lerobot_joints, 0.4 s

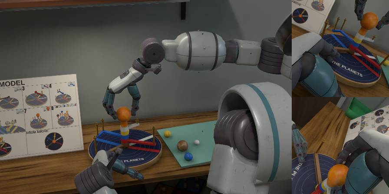R joints 126 -5 -86 79 93 -57 -3, 620 421 169, 0 0 -100, 4 100 0, 48, tips 19 21 153, 35 88 154, 9 90 154. L joints 6 19 52 134 78 -70 31, 452 443 47, 42 -71 -57, -87 -48 -4, 119, tips 21 14 152, 30 -130 154, 6 -130 155. Torso joints 335. Base. Camera -573 572 757, 90 -18 -40, -20 -98 -2
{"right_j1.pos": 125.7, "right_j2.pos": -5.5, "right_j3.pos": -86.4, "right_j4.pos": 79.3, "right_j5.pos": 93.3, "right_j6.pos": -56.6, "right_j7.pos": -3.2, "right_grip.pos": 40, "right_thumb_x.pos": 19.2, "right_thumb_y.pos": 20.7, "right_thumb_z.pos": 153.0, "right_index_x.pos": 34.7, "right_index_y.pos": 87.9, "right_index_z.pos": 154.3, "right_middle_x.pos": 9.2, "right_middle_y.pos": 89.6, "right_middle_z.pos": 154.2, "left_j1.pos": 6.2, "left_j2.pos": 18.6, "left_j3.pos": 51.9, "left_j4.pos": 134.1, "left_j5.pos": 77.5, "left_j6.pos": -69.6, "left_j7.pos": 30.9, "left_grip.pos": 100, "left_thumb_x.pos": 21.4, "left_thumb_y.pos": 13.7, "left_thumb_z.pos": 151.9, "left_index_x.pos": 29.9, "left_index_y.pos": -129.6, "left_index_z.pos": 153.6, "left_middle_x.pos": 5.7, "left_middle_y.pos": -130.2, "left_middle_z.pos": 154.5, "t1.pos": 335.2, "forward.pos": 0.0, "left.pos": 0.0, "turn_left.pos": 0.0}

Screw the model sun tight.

{"right_j1.pos": 131.4, "right_j2.pos": -5.4, "right_j3.pos": -92.4, "right_j4.pos": 86.1, "right_j5.pos": 75.9, "right_j6.pos": -56.4, "right_j7.pos": 38.2, "right_grip.pos": 27, "right_thumb_x.pos": 26.2, "right_thumb_y.pos": 57.8, "right_thumb_z.pos": 143.8, "right_index_x.pos": 32.1, "right_index_y.pos": 70.1, "right_index_z.pos": 150.2, "right_middle_x.pos": 8.5, "right_middle_y.pos": 70.7, "right_middle_z.pos": 148.1, "left_j1.pos": 6.2, "left_j2.pos": 19.7, "left_j3.pos": 51.2, "left_j4.pos": 133.6, "left_j5.pos": 76.8, "left_j6.pos": -71.0, "left_j7.pos": 33.5, "left_grip.pos": 100, "left_thumb_x.pos": 21.3, "left_thumb_y.pos": 13.5, "left_thumb_z.pos": 151.9, "left_index_x.pos": 29.9, "left_index_y.pos": -129.6, "left_index_z.pos": 153.6, "left_middle_x.pos": -3.5, "left_middle_y.pos": -129.0, "left_middle_z.pos": 154.9, "t1.pos": 333.4, "forward.pos": 0.0, "left.pos": 0.0, "turn_left.pos": 0.0}
